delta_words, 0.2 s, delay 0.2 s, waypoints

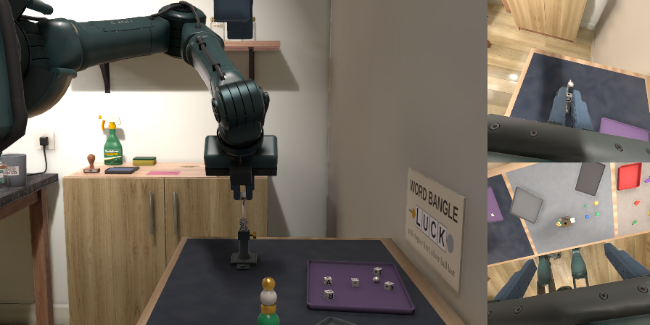R -5 -52 386, 0 100 0, -3 0 -100, 110. L -2 175 875, 3 73 68, 100 0 -3, 10. Base. Camera 1008, 0 14 99, 100 0 0

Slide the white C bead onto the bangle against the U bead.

R right 0 L right 1 down 3 near 3 tipaway 0 close 3
